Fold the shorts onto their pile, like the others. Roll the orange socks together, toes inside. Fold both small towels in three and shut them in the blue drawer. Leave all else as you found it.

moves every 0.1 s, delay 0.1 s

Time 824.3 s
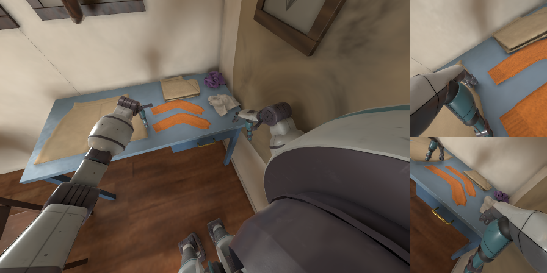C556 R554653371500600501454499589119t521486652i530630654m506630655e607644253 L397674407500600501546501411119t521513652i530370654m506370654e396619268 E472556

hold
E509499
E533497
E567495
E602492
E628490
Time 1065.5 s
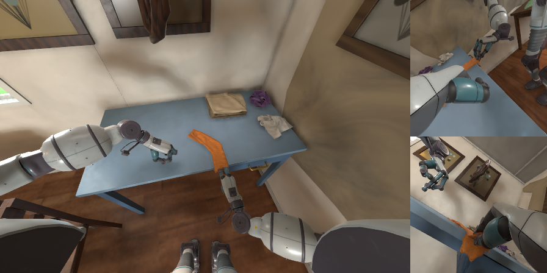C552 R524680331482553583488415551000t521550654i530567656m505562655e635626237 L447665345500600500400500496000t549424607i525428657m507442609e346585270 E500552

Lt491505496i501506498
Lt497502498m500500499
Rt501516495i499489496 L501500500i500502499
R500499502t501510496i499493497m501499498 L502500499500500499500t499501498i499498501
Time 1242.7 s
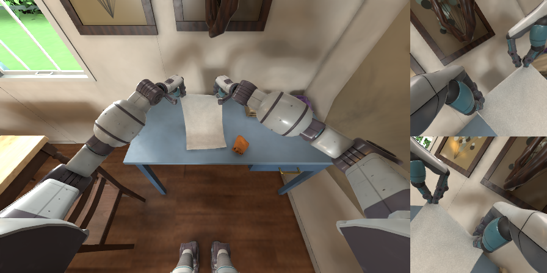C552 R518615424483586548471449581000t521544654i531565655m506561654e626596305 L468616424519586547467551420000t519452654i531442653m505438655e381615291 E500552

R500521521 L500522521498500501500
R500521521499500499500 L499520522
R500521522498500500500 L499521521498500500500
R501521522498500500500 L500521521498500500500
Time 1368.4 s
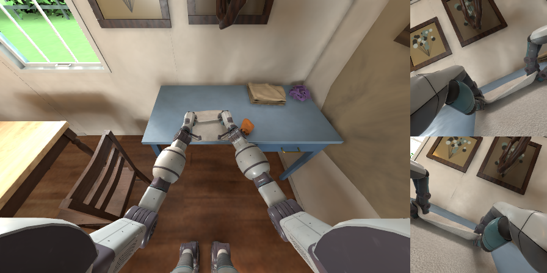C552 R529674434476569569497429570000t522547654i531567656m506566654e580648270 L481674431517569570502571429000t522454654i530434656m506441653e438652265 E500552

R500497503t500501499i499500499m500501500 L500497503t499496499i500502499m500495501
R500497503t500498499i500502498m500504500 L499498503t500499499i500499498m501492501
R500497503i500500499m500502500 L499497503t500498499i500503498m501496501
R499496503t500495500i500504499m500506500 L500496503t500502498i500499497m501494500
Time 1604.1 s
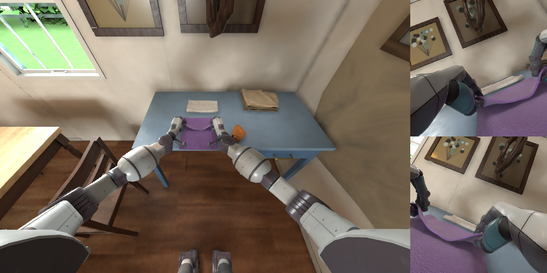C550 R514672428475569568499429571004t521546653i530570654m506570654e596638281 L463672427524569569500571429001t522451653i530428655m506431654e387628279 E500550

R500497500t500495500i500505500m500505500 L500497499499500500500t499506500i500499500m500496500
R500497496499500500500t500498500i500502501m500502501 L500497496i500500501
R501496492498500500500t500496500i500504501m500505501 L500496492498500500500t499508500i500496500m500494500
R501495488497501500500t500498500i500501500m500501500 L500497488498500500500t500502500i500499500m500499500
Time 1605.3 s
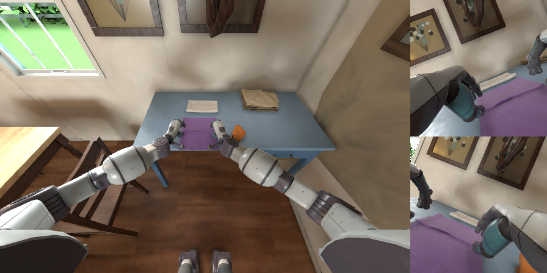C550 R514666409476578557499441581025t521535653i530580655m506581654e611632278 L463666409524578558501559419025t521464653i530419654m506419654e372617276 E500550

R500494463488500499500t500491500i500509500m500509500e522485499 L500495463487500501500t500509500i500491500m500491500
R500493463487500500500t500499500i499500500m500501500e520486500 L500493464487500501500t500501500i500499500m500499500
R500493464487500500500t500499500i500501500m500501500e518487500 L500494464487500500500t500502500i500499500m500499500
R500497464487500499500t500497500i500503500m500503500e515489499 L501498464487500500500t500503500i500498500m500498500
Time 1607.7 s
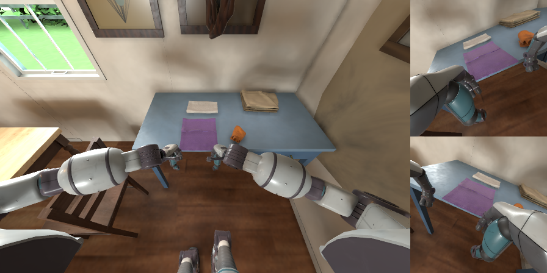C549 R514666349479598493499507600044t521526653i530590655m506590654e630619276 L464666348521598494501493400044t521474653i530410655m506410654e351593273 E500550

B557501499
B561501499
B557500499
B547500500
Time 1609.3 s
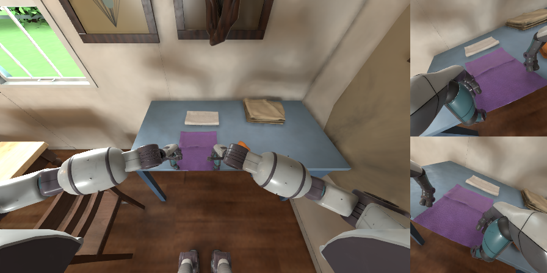C550 R514666348479598493499507600044t521526653i530590655m506590654e630619275 L464667348521598493501493400044t521474653i530410655m506410654e351592272 E500550

R500505500 L500505501
R499510499 L500510500
R499514498500499500500 L501514499
R498513498 L501513499501499500500
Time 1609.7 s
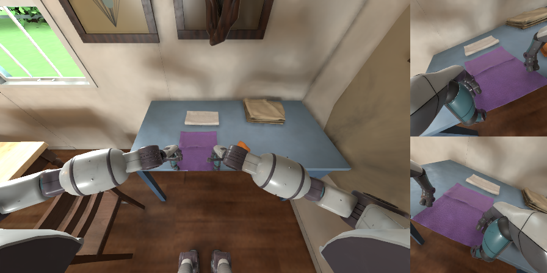C550 R514669347479598492499508600044t521526653i530590655m506590654e630619274 L464669347521598493501492400044t521474653i530410655m506410654e351593272 E500550

R499513498 L501513499
R499513499 L500513499
R499508499 L500509500
R499503500
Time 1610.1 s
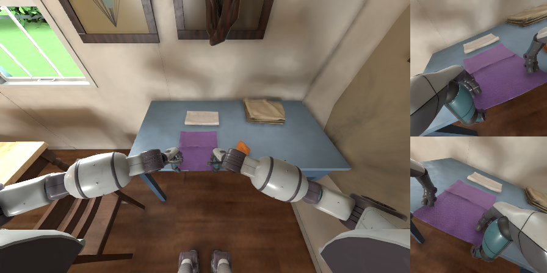C550 R513674347479598492498507600044t521526653i530590655m506590654e629621272 L464674347521598494502493400044t521474653i530410655m506410654e352596271 E500550

L500500500
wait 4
R501501500 L500501500
hold
hold
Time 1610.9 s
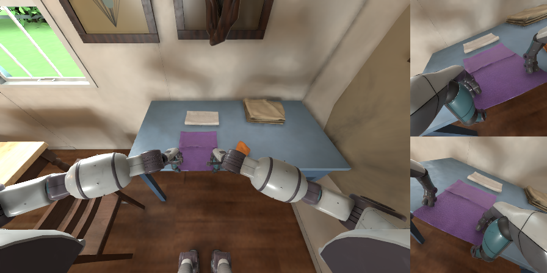C550 R513675347479598493498507600044t521526653i530590655m506590654e629621272 L464675347521598494502493400044t521474653i530410655m506410654e352596271 E500550

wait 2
R499502500 L500502500
R499504499 L501504500
R498506499 L501506499
R499506500 L501506499
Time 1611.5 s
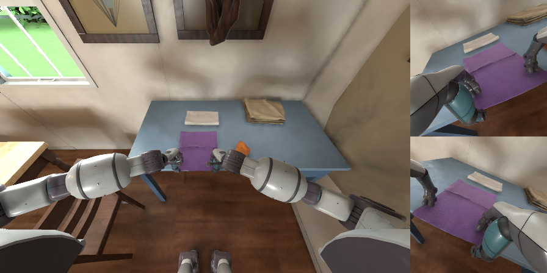C550 R513676347479598492498507600044t521526653i530590655m506590654e629622272 L464676347521598494502493400044t521474653i530410655m506410654e353597271 E500550

R499505500 L501505499
hold
Rm500501501 L501503499
Lm500499501
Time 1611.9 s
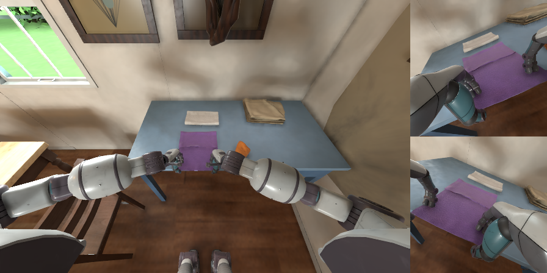C550 R513677347479598493498507600044t521526653i530590655m506589654e628622272 L464677347521598494502494400044t521474653i530410655m506410654e353598271 E500550

R500502500m500502502
hold
L500502500
hold
Lm500499502
Lm500498502
Rm500503502
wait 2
Rm499503501 Le499497503
Lm499497501e498491508
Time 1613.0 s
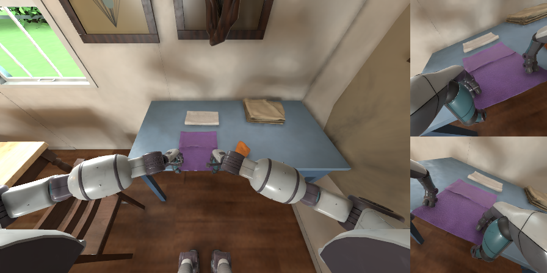C550 R513676347480598493499506600044t521526653i530590655m506590655e628622272 L464677348521598495502494400044t521474653i530410655m506411654e353598271 E500550

R500503500 Le498486513
Rm500503501 Le498484514
L500502500e498484514
Rm500504501 L500502500e499484514
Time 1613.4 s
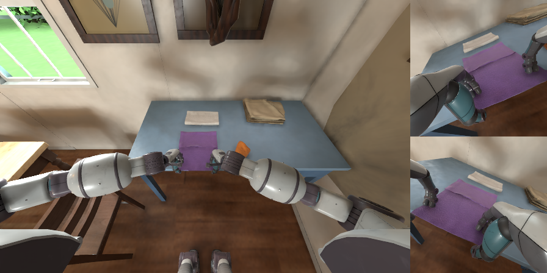C550 R513677347479598493498506600044t521526653i530590655m505590654e628622272 L465677347521598495502494400044t521474653i530410655m505410654e352593275 E500550

Le499486513
hold
hold
Rm500503502 Lm500497502
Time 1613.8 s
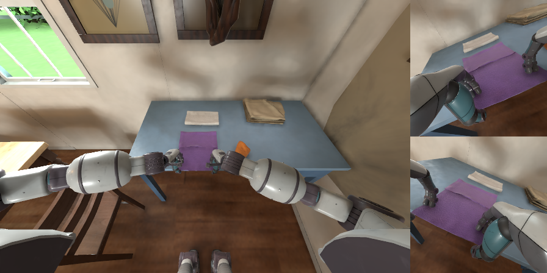C550 R513677347479598493498507600044t521526653i530590655m506590654e628622272 L465677347521598494502494400044t521474653i530410655m505410654e352588279 E500550

hold
hold
R500505498505501500500 L500505498504501500500m501497501
R500507495511501500500 L500507495510501499500
R500509492515500500500 L500507492514500499500
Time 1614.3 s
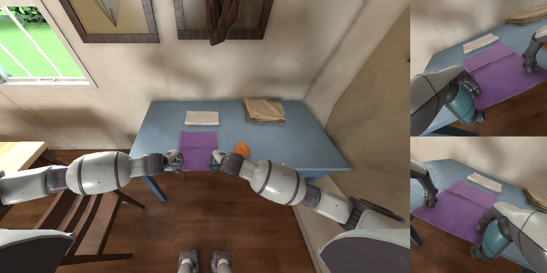C550 R513677347480598498499502600044t521526653i530590655m506590654e628623271 L464677347520598498501498400044t521474653i530410655m506410654e352589278 E500550

R500509491515500501500m500504502 L501507491515500499500
R500510492516500501500 L501508492516500500500e500514482
R500511493516500501500 L501509493516500500500m499500501
R500511493516500500500m500500501 L501509494516500499500
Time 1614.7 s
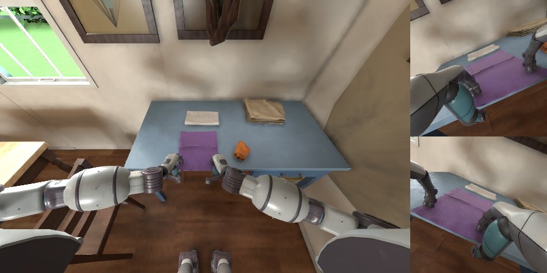C549 R513678345479596517499483598046t521526653i530590655m506593655e630626261 L464679345520597516501517401046t521474653i530410655m507407655e351594271 E500550

R500511493517500500500t501501500i500499500m500498500e499510473 L501509494517500499500t500499500m499503500
R500511494518500500500m499497499 L500509494518500499500t501498500i500502500m500503499
R500512495519500501500t500502500i500498500m499497499 L501510495520500500500t501494499i500504499m500504498
R500511496520500501500t500504500i500497500m500496499 L501509496521500500500t500498500i500502500m500503499
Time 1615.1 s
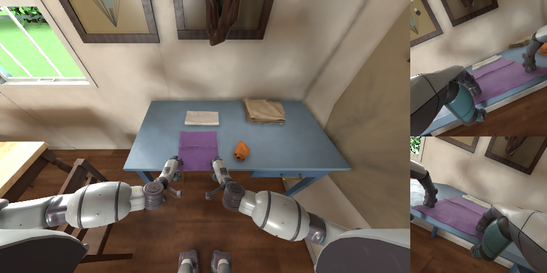C550 R513680344479589540499459591046t521526653i530590655m506595656e630630250 L464681344520590539501539408045t521474653i530410655m506406656e352601263 E500550

R500510496521500500500t500501500i500498500m500499499e491511474 L501508496521500500500t500497500i500502500m500503499e510521487
R500509497519500500500m500498499 L500507497520500499500t500502501i500499501m500501500e510518491
R499507498517500501500t500504499i500496499m500496499 L501505498518500499500t500498500i500503500m500505500
R499505499514500501500t500501500i500498500m500498500 L501505498514500500500t500498500i500503500m500505500
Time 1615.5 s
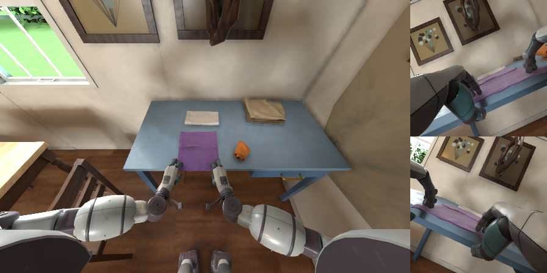C550 R513683343479574564499434575042t521528653i530588655m506593654e626634239 L464683343520574564501566424040t521471653i530413655m506409654e355608258 E500550

R499504498512500500500t500504500i500495500m500496500 L501502499512500500500t500496500i500505500m500505500
R500502498510500500500m500493500 L501502499510500500500t500496500i500504500m500505500
R500501498509500500500t500503500i500495500m500490500 L500501498509500500500i500505500m500505500
R500500499507500500500t500504500i500494500m500489500 L500500499507500500500t500497500i500505500m500505500
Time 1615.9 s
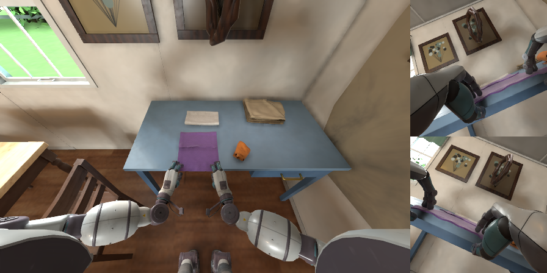C550 R513683343479563574500424565035t521532653i530584655m506589654e624637236 L465683343520564574501576435032t522468653i530417655m506414655e358613255 E500550

R499500499504500500500i500494500m500495500 L500500498505500500500t500497500i500505500m500506500
R500500498502500500500t500504500i500494500m500494499 L500499499t500497500i500504500m500505500
R500499498t500504500i500494500m500493499 L500498498t500496500i500505500m500506500
R500498498t500504500 L500497499t500496500i500504500m500506500
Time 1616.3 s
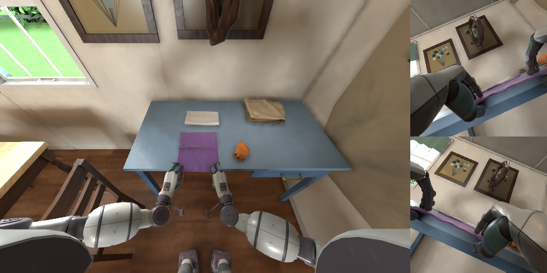C550 R513683343479558579500419559023t522536653i530577655m506581655e623637236 L464683343520558579501581441022t522464653i530424655m506421655e359615255 E500550

R500498499t500505500i500494499m500494499 L500497499t500495500i500505500m500506500
R500498499m500494499 L500498499i500504500m500506499
R500498499t500504500i500495500m500494500 L500498499t499496500i500505500m500506499
R500498499t500504500i500495500m500495500 L500498499t499496500i500506500m500506499
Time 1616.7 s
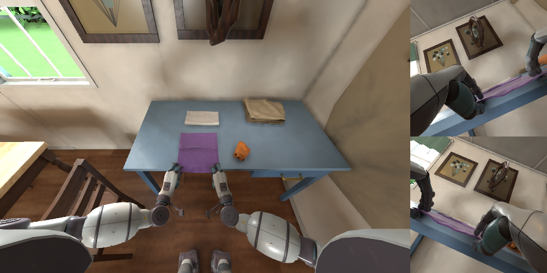C550 R513682342479558579500419559013t522541653i530572655m506576655e623637235 L465681343520558579501580441012t522459653i530428655m506426655e359614255 E500550

R501498499t499504500i500495500m500494500 L500498499t500496500i500506500m500506500
Rt499504500i500493499m500493499 Lt500496500i500506500m500505500
Rt500505500i500493499m500493499 L500500500t500495500i500507499m500506500
Rt500506500i500493499m500497499 L500500500t500494500m500507499
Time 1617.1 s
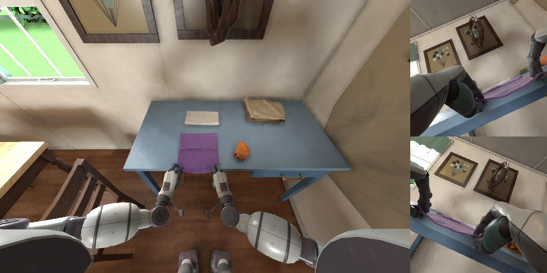C550 R513681342479558579500419559005t521544654i530567655m505571656e624637235 L465681342520558579501581441003t521456654i530434656m505432656e359614254 E500550

Rt500507500 Lt500495500m500508499
Rt500509498i499493498m501494498 Lt501490497i499509497m501505497
R499501500t501516495i499488496m501490497 Lt501483495i499513496m501508496
Rt502521492i499484494m501487495 Lt502478492i499516494m501510495
hold
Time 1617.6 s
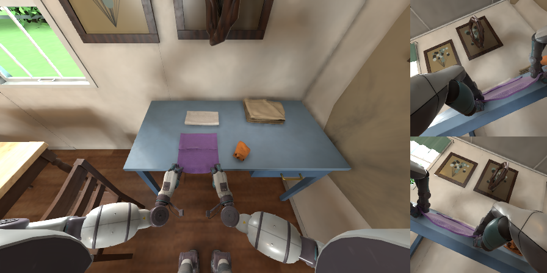C550 R513680342479557579500419559003t522545655i530566656m506571656e624637235 L464680342520558579500581441001t521456655i530435656m505434656e358614254 E500550

hold
hold
R500491506493500500500 L500491506494499500500
R500479512487500500500 L499480512488499500500e488481508
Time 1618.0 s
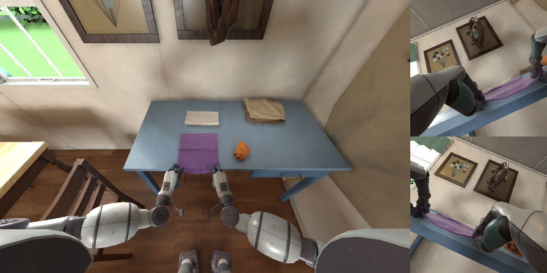C550 R513680342479557579500419559001t522546654i531565656m506570656e623637235 L464680343520558579500581441000t522455654i532436655m505435656e358614255 E500550

R500471516484499500500e512489515 L499472516484500500500e484474511
R500472516484499500500e511489521 L499473517484500499500m501505497e485474512
R500476517484500500500e509489526 L500476516483500499500e488477513
R499476518484500500500 L500476518484500500500
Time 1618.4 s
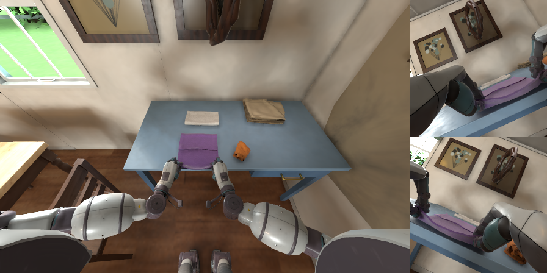C550 R513672347479571567499432573000t522546654i531564656m506565654e627633240 L464672347520571567501568427000t522456654i532437655m505439654e353606258 E500550

R500478520483500500500 L499478520483500500500
R500481520483500500500 L499481521483500500500
R500481523483500500500m500495498 L499481523483500500500
R500482523483500500500 L499482523483500500500
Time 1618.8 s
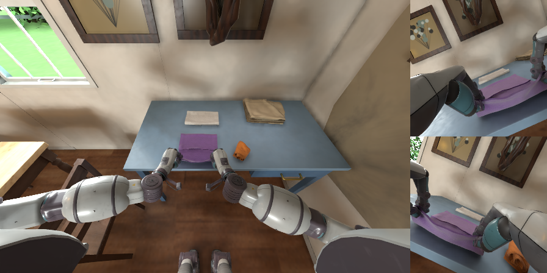C550 R513665353479583551499447585000t522546654i531564655m506564654e629630253 L464665353520583552502553415000t522456654i532437655m506439654e350597265 E500550

R500483525482500500500e499483545 L499483524482500500500e499476528
R500486525482500500500 L499486525482500500500e501476530
R500489526482499499500 L499489526482500500500e504478530
R500494525482499499500 L499494526482500500500e506481528
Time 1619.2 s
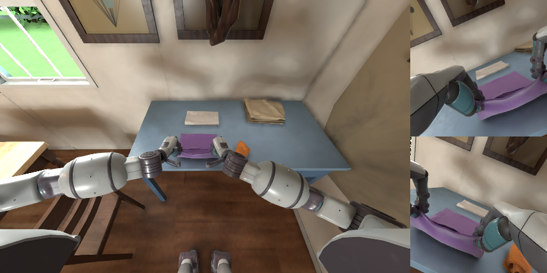C550 R513657363478593528499471596000t522546654i531564655m506564654e628624270 L464657363520594529502529404000t522456654i532437655m506439654e350589275 E500550

R499495526482500500500 L499496526482500500500e508483528
R499498525482500500500 L500499525482500499500e510485529
R500502525482500500500 L500501525482500499500
R500502526482499500500 L499502526482500500500
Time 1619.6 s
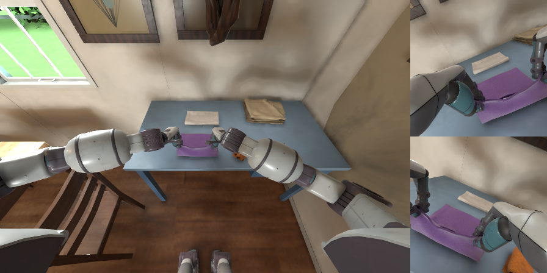C550 R512656372479598505499495600000t522546654i531564655m506563654e624618285 L464656372521598505502505400000t522456654i532438655m506439654e353582287 E500550

R500501527482499500500 L499502527482499500500
R500502527482499500500 L499504526482499500500
R500505526483500500500 L499505525482499500500
R499505526483499499500 L499505525483499500500e523494529
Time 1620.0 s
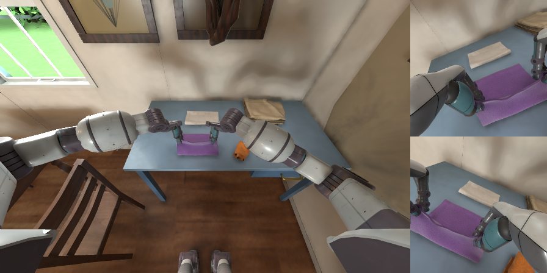C550 R512657380479596483497517599000t522546654i531564655m506563654e617614297 L463657380521596484502483401000t522456654i532438655m506439654e360579298 E500550

R499508526483499499500 L499507526483499500500
R500510527483499499500 L499510526483499500500
R500515526484499499500 L500515526483499499500
R500517525484499499500 L500517525484499499500
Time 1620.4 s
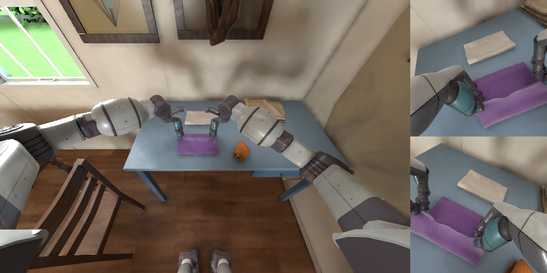C550 R512660391481588457496543590000t522546654i531564655m506563654e605611309 L463660391522588459503457410000t521456654i532438655m506440653e370578310 E500550

R500517523485500499500 L499517523485499500500
R500517520487500499500 L499517520487499500500
R499515517489500499500 L500515517489500500500
R500513515491500499500 L500513515490500500500
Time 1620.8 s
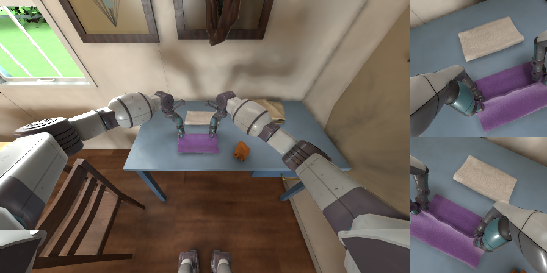C550 R512666399482577438496562578000t521546654i531564655m506563654e591608318 L463666399524577441504438421000t521456654i532438655m506440653e385581319 E500550

R500512513492500499500 L500511513491500500500
R500510510493500499500 L500511510493500500500
R499507505 L500507505
L499503501499500501500
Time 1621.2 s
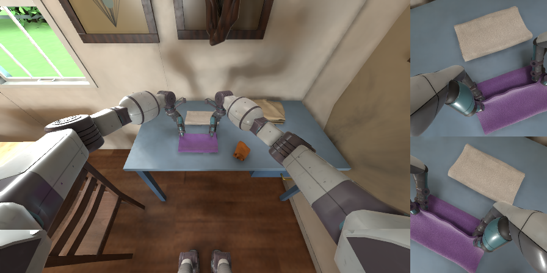C550 R512671404482568429496572569000t521546654i531564655m506563654e579604325 L463671404525568431503428430000t521456654i532438655m506440653e397584326 E500550

hold
hold
hold
hold
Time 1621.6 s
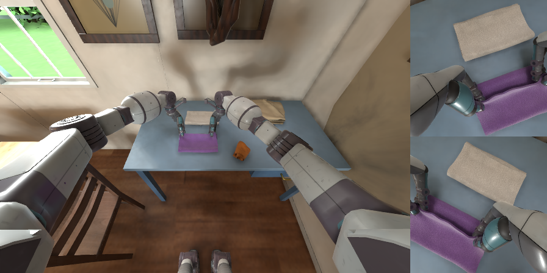C550 R512671405483568429497572569000t521546654i531564655m506563654e578604326 L463671405524568430503428431000t521456654i532438655m506440653e398584326 E500550

hold
R500501501 L500501501
hold
hold
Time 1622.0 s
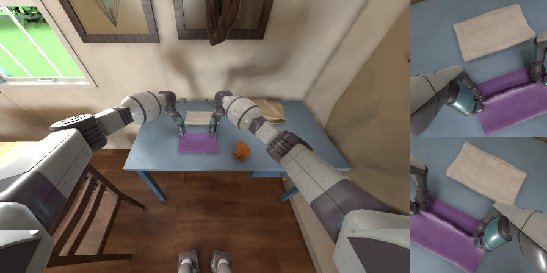C550 R512671404483568429497572569000t521546654i531564655m506563654e578604325 L463671405524568431503428431000t521456654i532438655m506440653e398584326 E500550

hold
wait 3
R500500503 L500500504
R500500507 L500500507
R500500508 L501500508
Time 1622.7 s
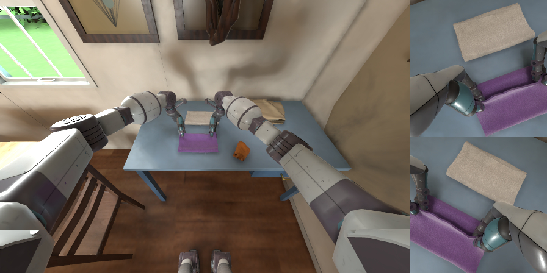C550 R512672405483568429497572569000t521546654i531564655m506563654e578604326 L463672405524568431503428431000t521456654i532438655m506440653e399585327 E500550

R500500506 L500500506i497512495
R499500503t501516495i498491496m500499499 L500500503t501482495i498508497m500500499
R499498501t501509497i498497498m500501500 L500498501t501488497i499501499m500497501
R500497499t500501499i499509501m500507501 L500497499t501496498i500491501m500491501e498495501
